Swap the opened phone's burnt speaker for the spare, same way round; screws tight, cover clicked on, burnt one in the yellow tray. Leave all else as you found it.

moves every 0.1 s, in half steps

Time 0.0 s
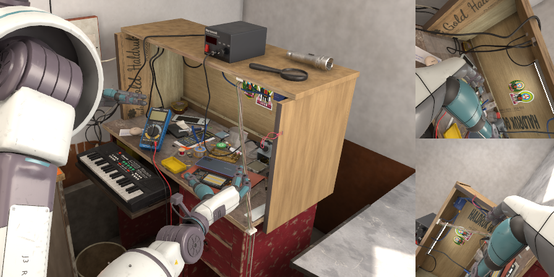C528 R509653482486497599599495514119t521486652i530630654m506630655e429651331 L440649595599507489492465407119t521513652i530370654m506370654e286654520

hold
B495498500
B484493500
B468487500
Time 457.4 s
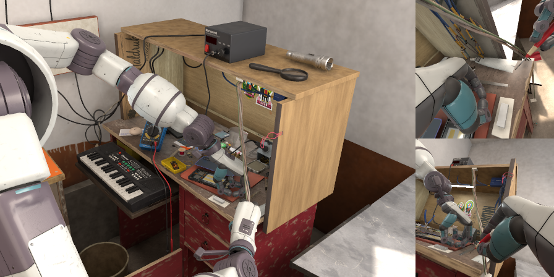C528 R531691490508550586536418545000t522543653i525570655m509556579e464661338 L524708532499599489400500507000t524452632i528431635m509446588e403597570

L499504498t500503501
hold
hold
Lt500502501i500499500
Li500498500
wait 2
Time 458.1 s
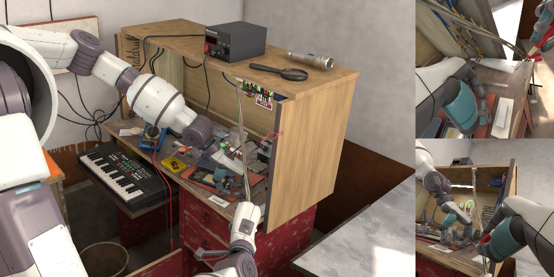C528 R531691490508550586536418545000t522543653i525570655m509556579e464661338 L524708532500599488400501506000t524454633i527428635m509446593e403598570

hold
L498504501i499499501
Lt500503502
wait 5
Lt500498501i500503501
Lt500496500i500505500
L498506501t500496500i501505500
Lt500496500i501505500
Lt500500501i500501500
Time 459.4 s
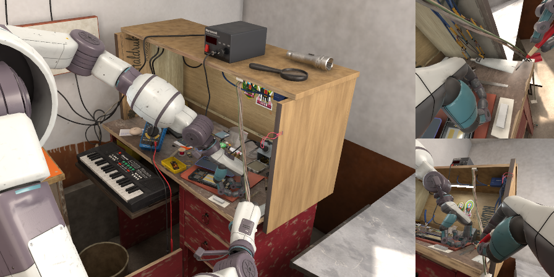C528 R531691490508550586536418545000t522543653i525570655m509556579e464661338 L524708532501599488400501506000t524451633i528432636m509446593e403598570

Lt500499499i500502499m500500499
Lt501497498i501505498m500501496
hold
Lm500500496
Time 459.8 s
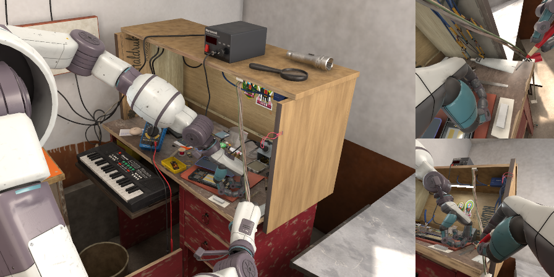C528 R531691490508550586536418545000t522543653i525570655m509556579e464661338 L524708532501599488400501505000t524451633i528433635m509447590e403598570

Lm500500496
Li500504498m500500496
Lm500500496
hold
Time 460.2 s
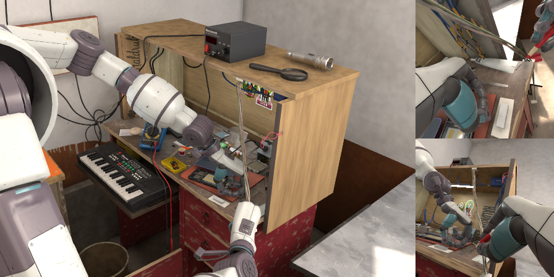C528 R531691490508550586536418545000t522543653i525570655m509556579e464661338 L524708532501599488400501505000t524451633i528433635m509447585e403598570

Lm500500496
Rt500509498
Lm500499497
hold
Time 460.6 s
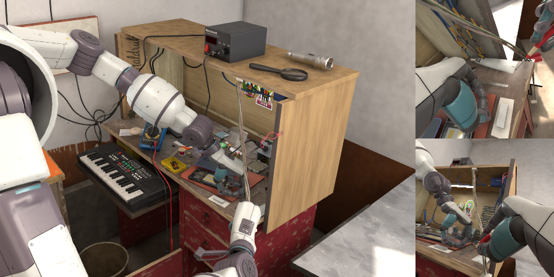C528 R531691490508550586536418545000t522543653i525570655m509556579e464661338 L524708532501599488400501506000t524451633i528433635m509446581e403598570

L498504501
Lm500499498
L498502501
L498500501
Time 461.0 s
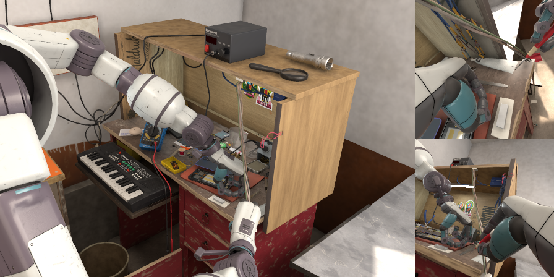C528 R531691490508550586536418545000t521543653i525570655m509556579e464661338 L524708532500599488400501506000t524451633i528433635m509445578e403598570

L498498501
Lt500497499
L500496500t500498499i500502499m500500502
L500496500m500500504
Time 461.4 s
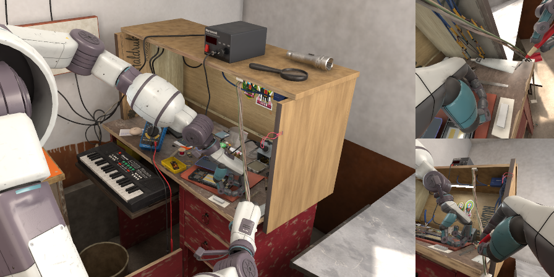C528 R531691490508550586536418545000t521543653i525570655m509556579e464661338 L524707532500599488400501506000t524451633i528433635m509445579e402598571

L500496500m500501505
L499498498
L499498498m500500503
hold
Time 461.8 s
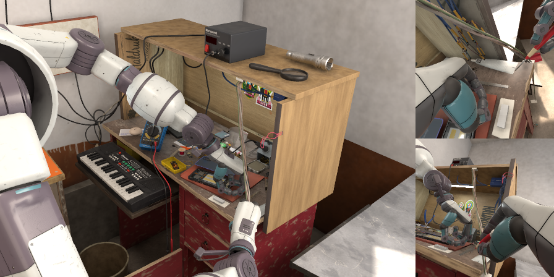C528 R531691490508550586536418545000t521543653i525570655m509556579e464661338 L524707532500599488400501506000t524451633i528433635m509446584e402597571

Rt502509497 Lm500500501
hold
hold
hold
